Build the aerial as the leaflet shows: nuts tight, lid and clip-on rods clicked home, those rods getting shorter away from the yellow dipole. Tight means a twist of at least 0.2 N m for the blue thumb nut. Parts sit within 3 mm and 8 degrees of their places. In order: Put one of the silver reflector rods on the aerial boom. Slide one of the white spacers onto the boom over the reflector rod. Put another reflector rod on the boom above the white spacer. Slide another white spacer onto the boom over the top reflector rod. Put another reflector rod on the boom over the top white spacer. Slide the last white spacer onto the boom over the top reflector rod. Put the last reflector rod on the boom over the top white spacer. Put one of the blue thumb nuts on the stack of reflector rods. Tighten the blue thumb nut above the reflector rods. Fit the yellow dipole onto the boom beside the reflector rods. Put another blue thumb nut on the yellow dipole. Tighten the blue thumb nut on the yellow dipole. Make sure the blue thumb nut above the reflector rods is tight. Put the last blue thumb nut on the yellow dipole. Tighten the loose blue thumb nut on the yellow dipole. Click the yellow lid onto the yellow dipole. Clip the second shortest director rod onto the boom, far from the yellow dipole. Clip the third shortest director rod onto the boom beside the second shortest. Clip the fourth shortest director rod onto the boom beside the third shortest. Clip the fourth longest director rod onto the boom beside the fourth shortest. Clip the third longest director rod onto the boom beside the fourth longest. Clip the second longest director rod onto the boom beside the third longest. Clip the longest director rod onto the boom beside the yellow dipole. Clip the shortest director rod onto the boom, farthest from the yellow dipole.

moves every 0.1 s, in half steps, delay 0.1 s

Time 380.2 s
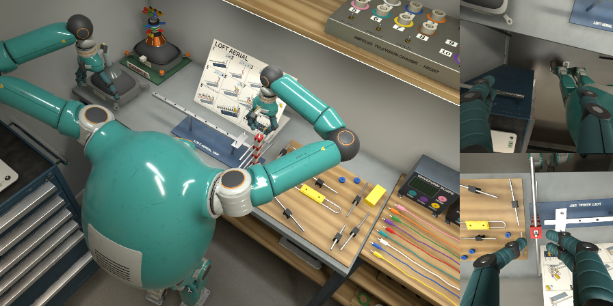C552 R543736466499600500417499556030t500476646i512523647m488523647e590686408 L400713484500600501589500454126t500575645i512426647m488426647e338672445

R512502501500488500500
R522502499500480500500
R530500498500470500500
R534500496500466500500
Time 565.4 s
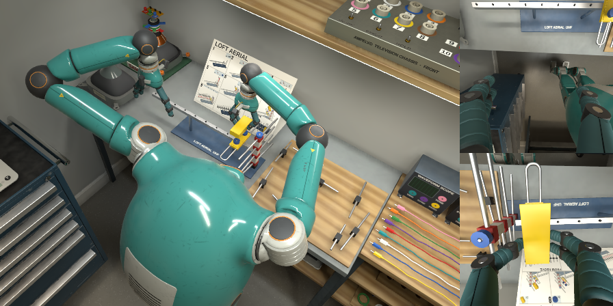C552 R528745480499600500415499553035t500474645i512526647m488526646e573696420 L450713470501600501580500440126t500575645i512426647m488426647e382672442

hold
hold
R502518498500502500500e506502498
R502538496
R502544496500502500500
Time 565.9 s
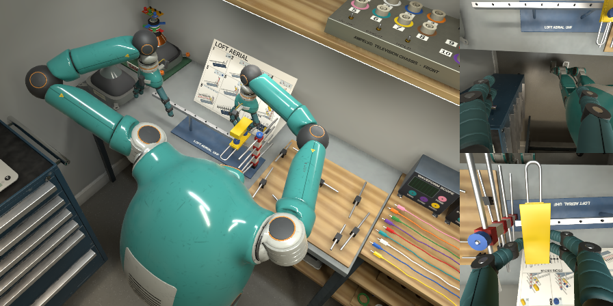C552 R529748479499600500416499554035t500474645i512526647m488526646e573696420 L450713470501600501580500440126t500575645i512426647m488426647e382672442

R500540498500502500500
R500536498
R500530500
R500524500
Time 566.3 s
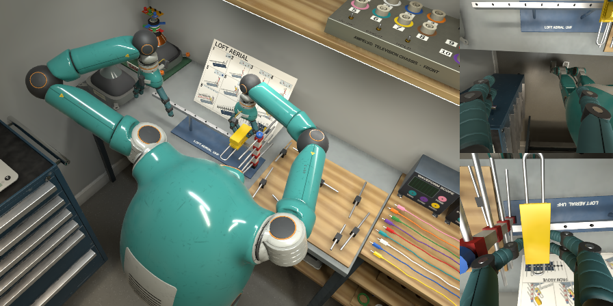C552 R529757479499600500417499555035t500474645i512526647m488526646e574701419 L450713470501600501580500440126t500575645i512426647m488426647e382672442

R500520500
hold
hold
hold
hold
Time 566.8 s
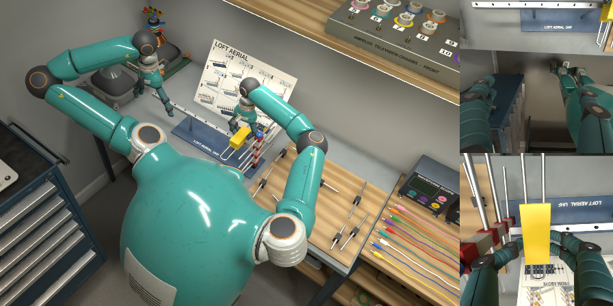C552 R529759479499600500417499555035t500474645i512526646m488526646e574703419 L450713469501600501580500440126t500575645i512426647m488426647e382672442

Rt500520493i500483495m500484495
R500508500t500528489i500477492m500477492
R502514500t500528488i500476492
R502520500m500477492
R500526500t500528488
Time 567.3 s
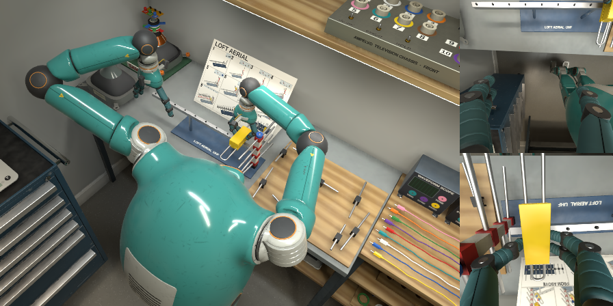C552 R529759479499600500417499555034t500475645i512526646m488525646e574703419 L450713469501600501580500440126t500575645i512426647m488426647e382672442

R500532500t500529488i500477493
hold
hold
R502520500
R502510500
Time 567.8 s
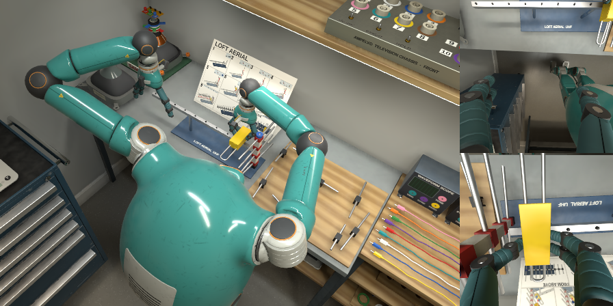C552 R529760479498600501417498555033t500475644i512525646m488525646e574704419 L450713469500600501580500440126t500575645i512426647m488426647e382672442

R502500500
R502494500
R502492500
hold
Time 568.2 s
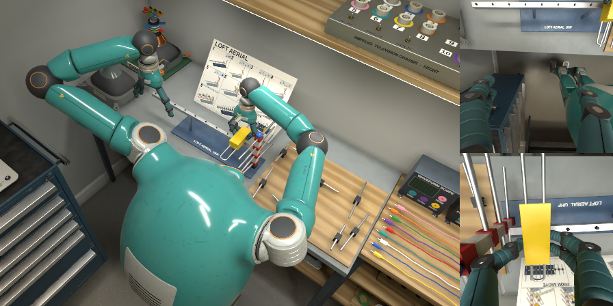C552 R529759479498600500416499555034t500475645i512526646m488525646e575703420 L450713470501600501580500440126t500575645i512426647m488426647e382672442

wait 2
Rt500522492i500482495m500482495
Rt500508498i500494499m500494499
Rt500499500i500501500m500501500
Rt500498500i500502500m500502500
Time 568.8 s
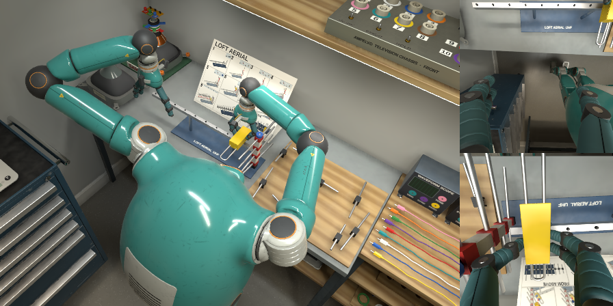C552 R529759479499600500416499555035t500474645i512527647m488527647e575703419 L450712470501600501580500440126t500575645i512426647m488426647e382672442

Rt500497499i500503499m500503499
hold
hold
Rm500500501
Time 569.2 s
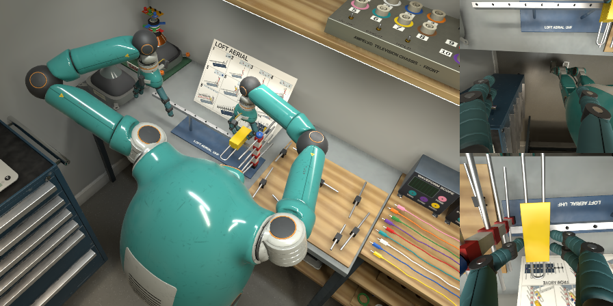C552 R529758479499600500417499555041t500472645i512530646m488529646e574703419 L450713470501600501580500440126t500575645i512426647m488426647e382672442

R500498498m500499500
R500482498t500498500m500499500
R500464500
R500448500
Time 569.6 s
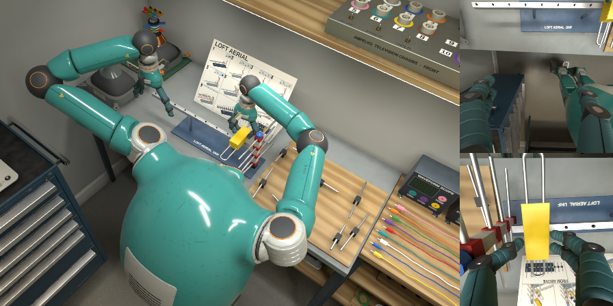C552 R529756479499600500417499555042t500471644i512530646m488529646e574702420 L450713470501600501580500440126t500575645i512426647m488426647e382672442

R500440500t500499501m500501501e498462498
R500448500e498464498
R500464500t500499501
R500482500
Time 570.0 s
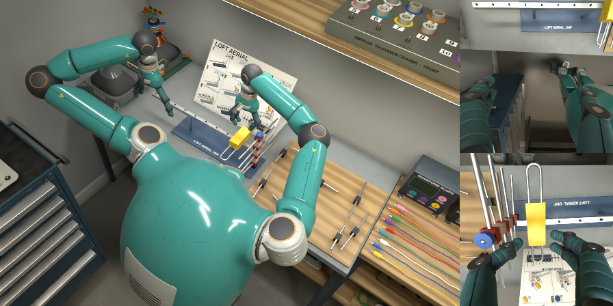C552 R529744479499600500417499555044t500470645i512530646m488530647e574695419 L450713470501600501580500440126t500575645i512426647m488426647e382672442

hold
hold
hold
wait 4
R508482500t500505500i500492501m500494500
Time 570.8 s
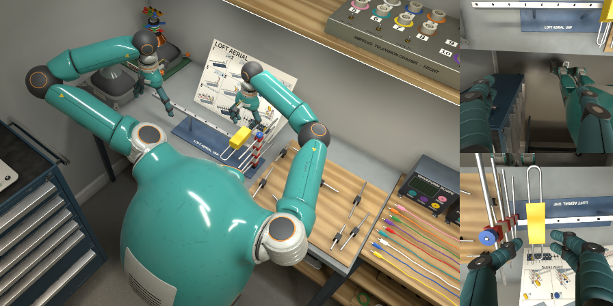C552 R529743479499600500417499555044t500469646i512530646m488530647e574693419 L450713470501600501580500440126t500575645i512426647m488426647e382672442

R516464501i500490501
R530464502500502500500t500505500i500496501m500494500
R546476503t500505500i500495500m500494500
R570492506500502500500t500501500m500499500
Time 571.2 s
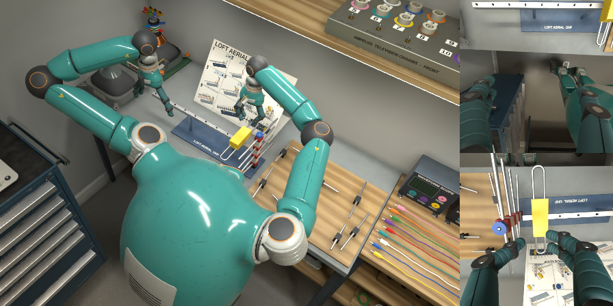C552 R534737479499600500417499556033t500474646i512523647m488524647e575691419 L450713470501600501580500440126t500575645i512426647m488426647e382672442

R590504507t500508498i500492498m500493498
R600510506500502498500t500503500i500498500m500498500
R604510506t500508498i500494498m500493498
R602512508500502498500t500499501i500502501m500501501
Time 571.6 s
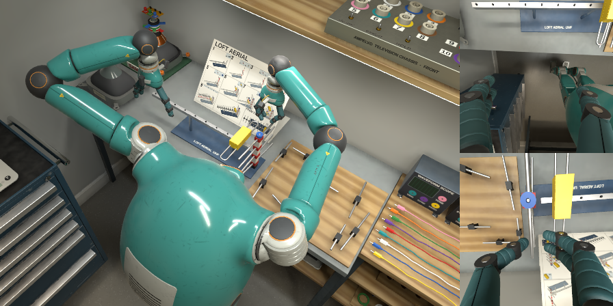C552 R553737480499600500418499557023t500479645i512518646m488520646e584692415 L450713470501600501580500440126t500575645i512426647m488426647e382672442

R596512508500504498500i500502500m500501500e529500482
R576518507
R554526503
R530550502
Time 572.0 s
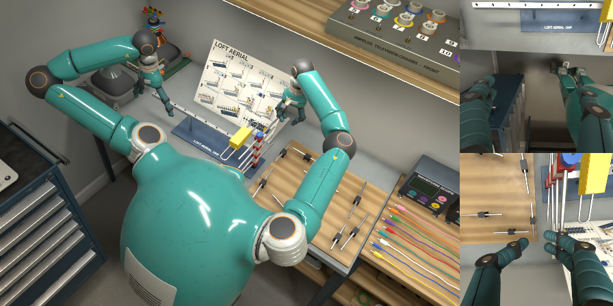C552 R572741482500600500419500558024t500479645i512520646m488520646e590692411 L450713470501600501580500440126t500575645i512426647m488426647e382672442

R512570501
R502590500
R500600500
R500598500
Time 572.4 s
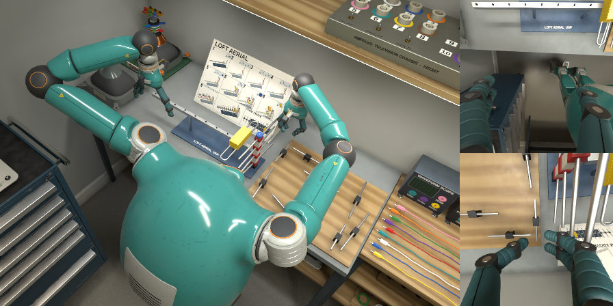C552 R575757482500600500419500558025t500478646i512520646m488520646e592701410 L450713470501600501580500440126t500575645i512426647m488426647e382672442

R498588500e498540500
R498568500
R500546500
R500524500
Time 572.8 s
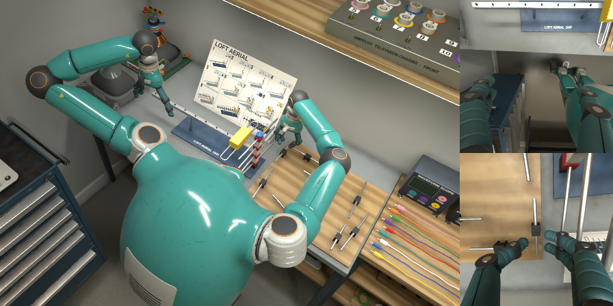C552 R574774482500600500419500558025t500478646i512520646m488520646e592710410 L450713470501600501580500440126t500575645i512426647m488426647e382672442

hold
hold
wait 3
R500498500
hold
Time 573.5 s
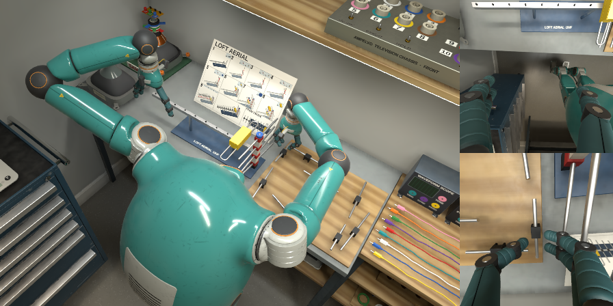C552 R574776482500600500419500558025t500478646i512520646m488520646e592712410 L450713470501600501580500440126t500575645i512426647m488426647e382672442

R500498502
hold
R500500500
R500502498
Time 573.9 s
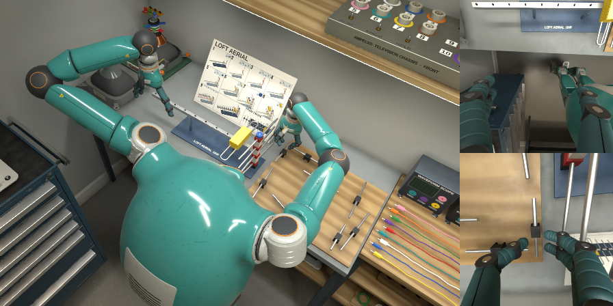C552 R574776482500600500419500558025t500478646i512520646m488520646e592712410 L450713470501600501580500440126t500575645i512426647m488426647e382672442

R500514498
R500528498
R500534498
R500534498
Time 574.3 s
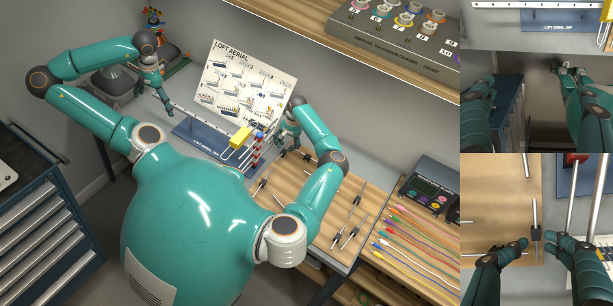C552 R574780482500600500419500558025t500478646i512520646m488520646e592713410 L450713470501600501580500440126t500575645i512426647m488426647e382672442

R500530498
R500526500
R500516500
hold
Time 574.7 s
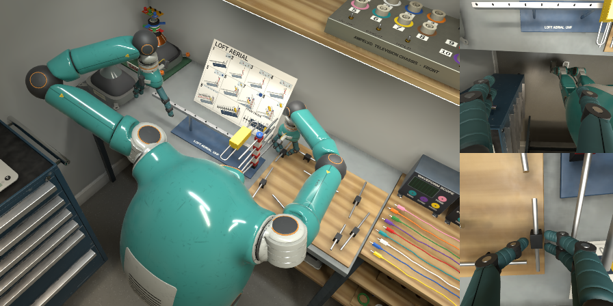C552 R574786482500600500419500558025t500478646i512520646m488520646e591717410 L450713470501600501580500440126t500575645i512426647m488426647e382672442

hold
Rt500504500i500496500m500496500
Rt500505500
Rt500505500i500496500m500496500
Rt500505500i500495500m500495500
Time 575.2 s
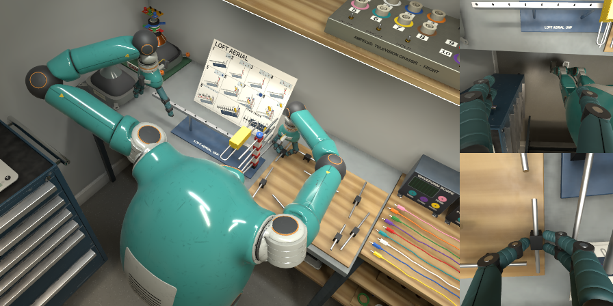C552 R574786482500600500419500558019t500482646i512518646m488517646e591718409 L450713470501600501580500440126t500575645i512426647m488426647e382672442

Rt500501500i500499500m500499500
Rt500506498i500496499m500496499
Rt500511495i500493497m500493497
Rt500514494i500490496m500490496
R500496500
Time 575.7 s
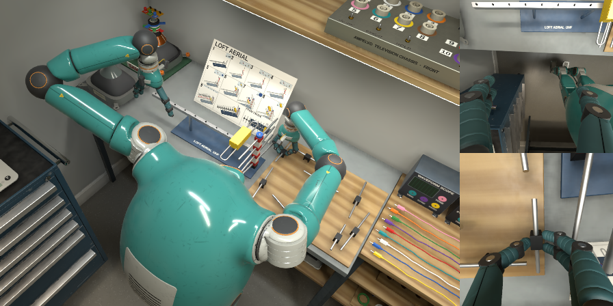C552 R574786482500600500419500558016t500484645i512516647m488516647e591718409 L450713470501600501580500440126t500575645i512426647m488426647e382672442

R500482500i500490496m500490496
R500464500
R500442500
R500424500i500490497
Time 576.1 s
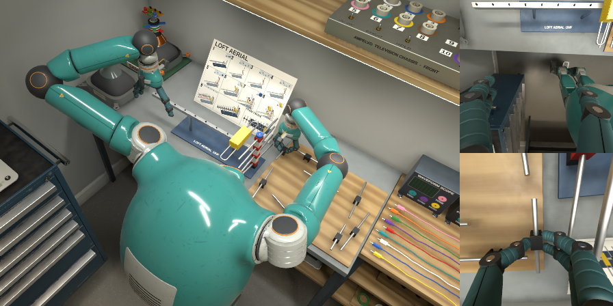C552 R574781481500600500419500558015t500484645i512516646m488516646e591716409 L450713470501600501580500440126t500575645i512426647m488426647e382672442

R500408502e508446500
R500402500e504442502
R502400500e500444502
R500402500e496448502
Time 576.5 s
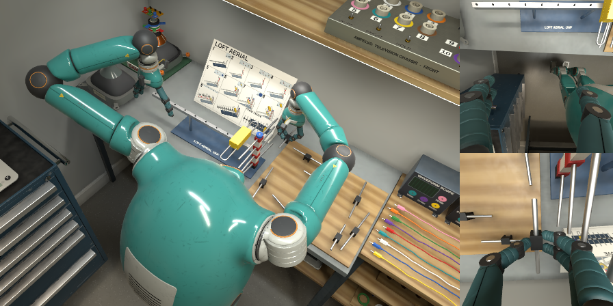C552 R574760482500600500419500558015t500484645i512516646m488516646e593705409 L450713470501600501580500440126t500575645i512426647m488426647e382672442

R496408502500502500500e492450506
R488414507500504500500
R473430512498508500500
R459446520498512500500
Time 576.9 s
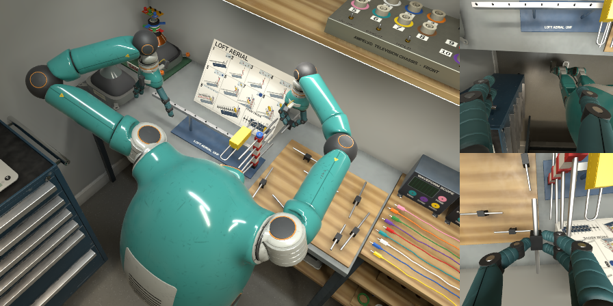C552 R573741483500600500420500560015t500484645i512516646m488516646e591694410 L450713470500600501580500440126t500575645i512426647m488426647e382672442

R446468527500516500500
R442486531500520500500
R450496525500516500500
R463498518500512500500
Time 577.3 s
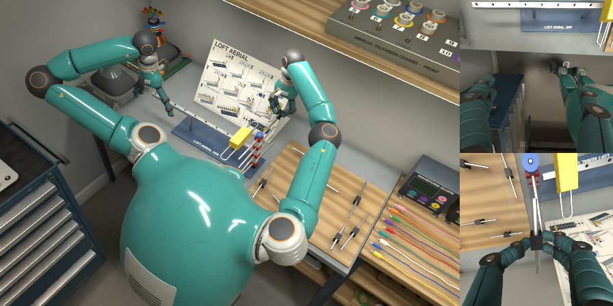C552 R561735488500600500428500569015t500484645i512516646m488516646e580690416 L450713470500600501580500440126t500575645i512426647m488426647e382672442

R481500509
R494500504
hold
R500500500
hold
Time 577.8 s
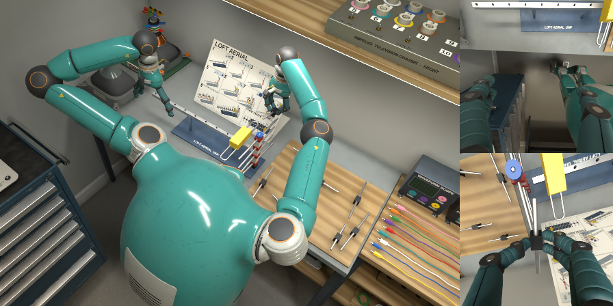C552 R558735490500600500431500572015t500484645i512516646m488516646e574689419 L450713470501600501580500440126t500575645i512426647m488426647e382672442

B500503502
B500507506
B500512510
B500517514
B500521517
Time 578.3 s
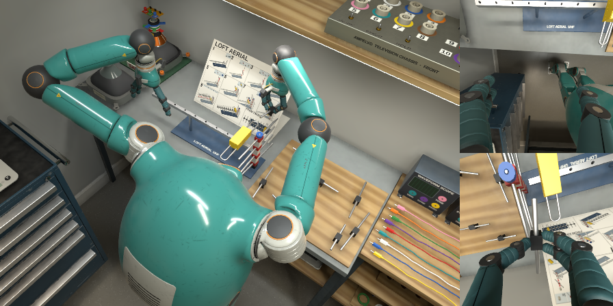C552 R554735492500600500430500571015t500484645i512516646m488516646e572689421 L446713470500600501581500441126t500575645i512426647m488426647e379672442

B500525520
B499528523
B499531526
B499533528
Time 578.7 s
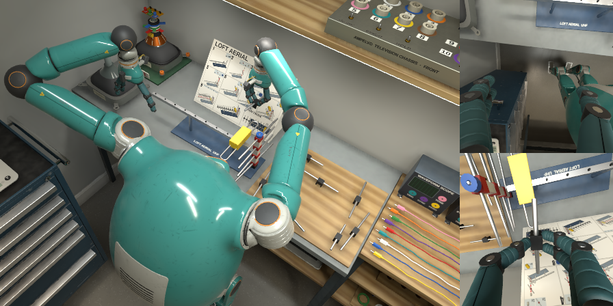C552 R538735502500600500425500567015t500484645i512516646m488516646e560689432 L432713474500600501584500446126t500575645i512426647m488426647e366672441

B499536530
B499537530
B499537531
B499537531
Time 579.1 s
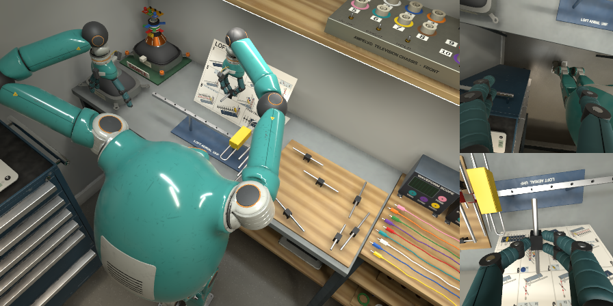C552 R513735514500600500420500560015t500484645i512516646m488516646e541689446 L410713477500600501589500454126t500575645i512426647m488426647e348672438

B499536530
B499534529
B499532527
B500530525
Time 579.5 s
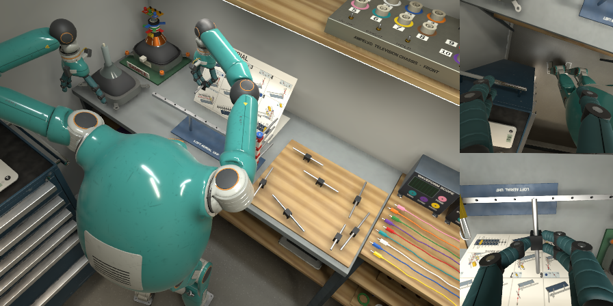C552 R487735525500600500415500552015t500484645i512516646m488516646e521689460 L388713478500600501592500462126t500575645i512426647m488426647e329672433

B500527522
B500523519
B500519516
B500514512
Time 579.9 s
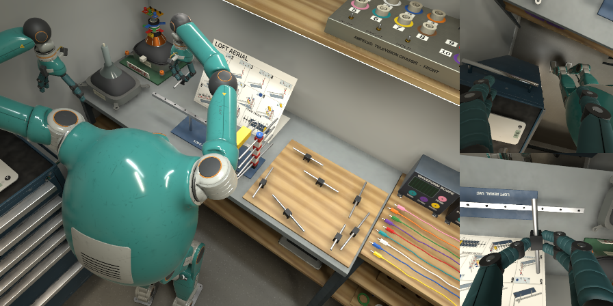C552 R466735531500600500411500546015t500484645i512516646m488516646e505689468 L370713477501600501595500468126t500575645i512426647m488426647e316672429

B500510508
B500505504
hold
hold
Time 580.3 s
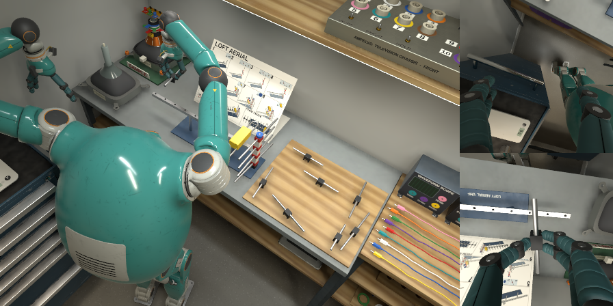C552 R458735533500600500410500544015t500484645i512516646m488516646e499689471 L364713476500600501596500471126t500575645i512426647m488426647e310672427

hold
hold
hold
R490512501500502500500
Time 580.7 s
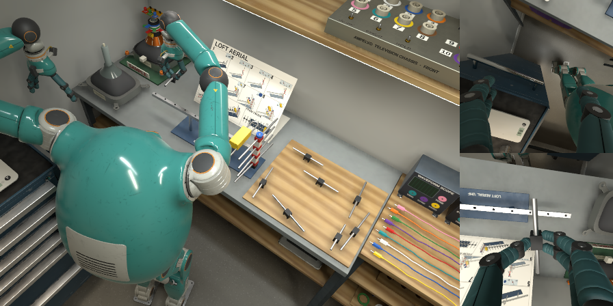C552 R459735533500600500410500544015t500484645i512516646m488516646e499689471 L364713476500600501596500471126t500575645i512426647m488426647e310672427

R478528503500506502500
R464544506500510502500
R455554507500512502500i500489496m500490497
R455554507502512502500
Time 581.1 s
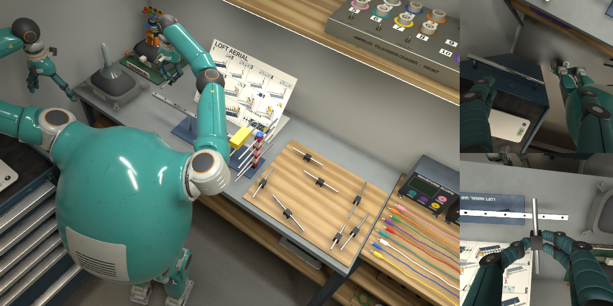C552 R454740533499600500412499547015t500484645i512516646m488516646e495692472 L364713476500600501596500471126t500575645i512426647m488426647e310672427

R462546506502510502500
R472534504500508500500
R480526503500506500500
R488514501
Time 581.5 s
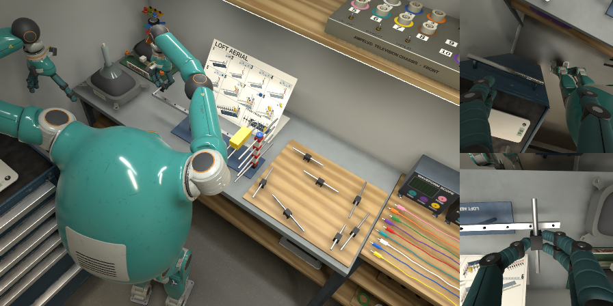C552 R446750535498600500416498554015t500484645i512516646m488516646e486698471 L364713476500600501596500471126t500575645i512426647m488426647e310672427

hold
hold
hold
hold
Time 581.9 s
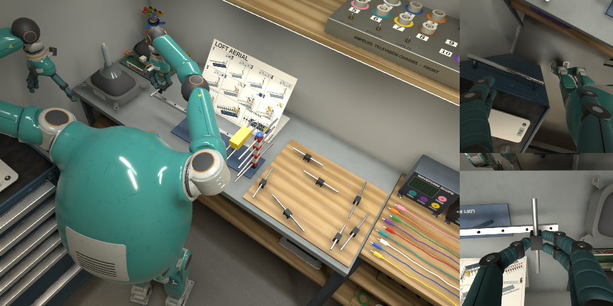C552 R444752535498600500417498555015t500484645i512516646m488516646e484699471 L364713476500600501596500471126t500575645i512426647m488426647e310672427

hold
R502500500
hold
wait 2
R507512490502500500500
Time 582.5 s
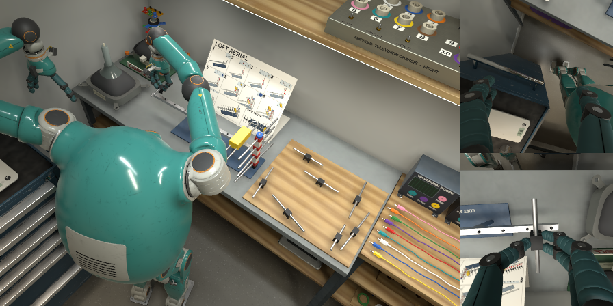C552 R445752535498600500417498555015t500484645i512516646m488516646e485699471 L364713476500600501596500471126t500575645i512426647m488426647e310672427

R513526483
R517534481502500500500
R513532485502500498500
R507526490
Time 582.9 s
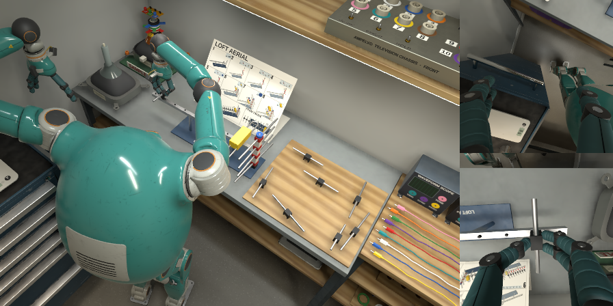C552 R447758532498600502417497555015t500484645i512516646m488516646e494702472 L364713476500600501596500471126t500575645i512426647m488426647e310672427

R500520496
R500518500
R500518500
hold
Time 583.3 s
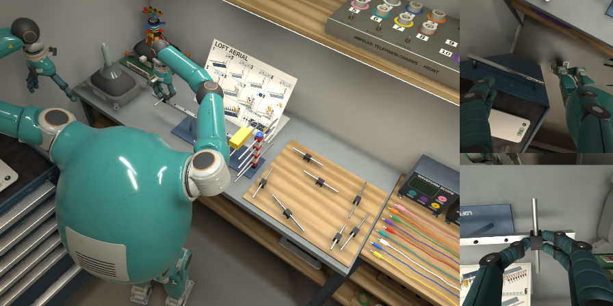C552 R448762531499600502417498555015t500484645i512516646m488516646e496705472 L364713476500600501596500471126t500575645i512426647m488426647e310672427

hold
R498508500500500500500
hold
R500506500t500516494i500487495m500487495
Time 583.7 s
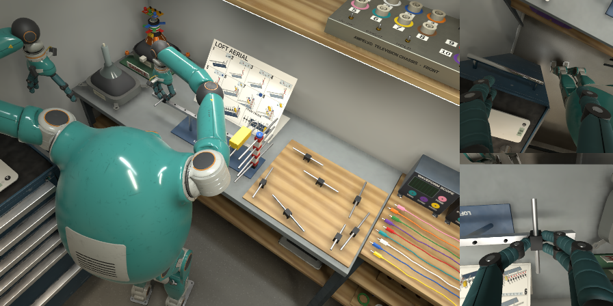C552 R448762531499600503417497555015t500484645i512516646m488516646e496705472 L364713476500600501596500471126t500575645i512426647m488426647e310672427

Rt500526487i500479490m500479491
R500508500t500533481i500473486m500473487
R500514500t500533480i500473486e502500500
R500520500m500473487e502504500
R500526500e500512500
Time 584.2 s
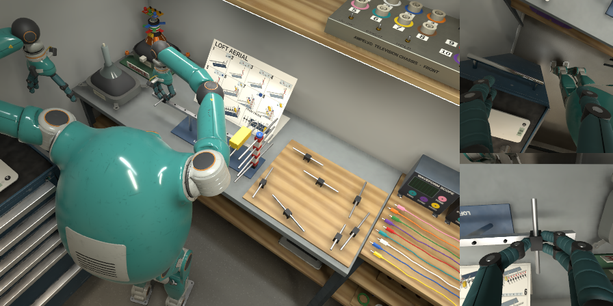C552 R448763531498600503417497555013t500485645i512515645m488515646e496705472 L364713476500600501596500471126t500575645i512426647m488426647e310672427

R500532500t500533480i500474488e500516498
R500532500
hold
R500520500
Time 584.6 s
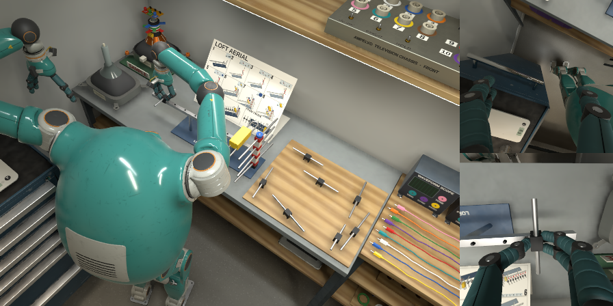C552 R448763531498600503417497555013t500485644i512515645m488515646e496705472 L364713476500600501596500471126t500575645i512426647m488426647e310672427

R498510500
R498500500
R498492500
hold
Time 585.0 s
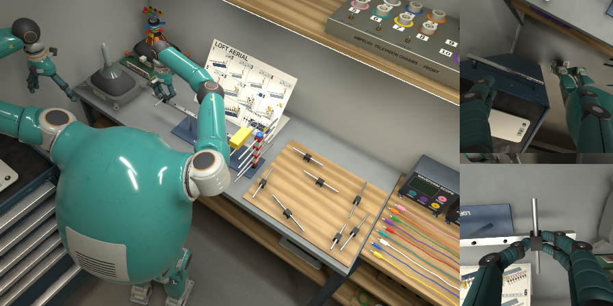C552 R448763531498600502417497555013t500485644i512515646m488515646e497705472 L364713476500600501596500471126t500575645i512426647m488426647e310672427

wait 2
R498494500
Rt500526486i500480491m500480491
Rt500509497i500493498m500493498
Rt500499500i500501500m500501500
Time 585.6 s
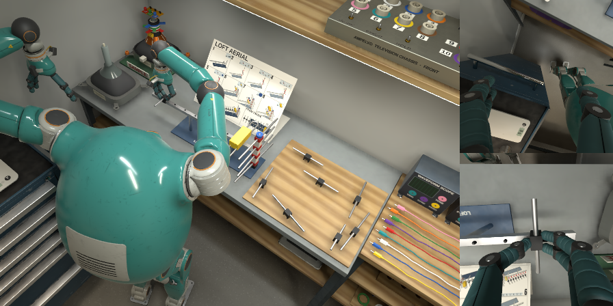C552 R448763531498600502417497555014t500485644i512515646m488515646e497705472 L364712476500600501596500471126t500575645i512426647m488426647e310672427

Rt500498500i500502500m500502500
Rt500498499i500503499m500503499
Ri500502500m500502500
hold
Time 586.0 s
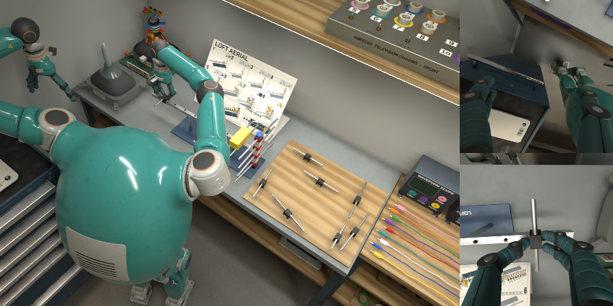C552 R447761531498600503417497555019t500481645i512517646m488517646e496704472 L364712476500600501596500471126t500575645i512426647m488426647e310672427

hold
R502500498
R502486498
R502472500m500501500
R500468502t500499501i500501500
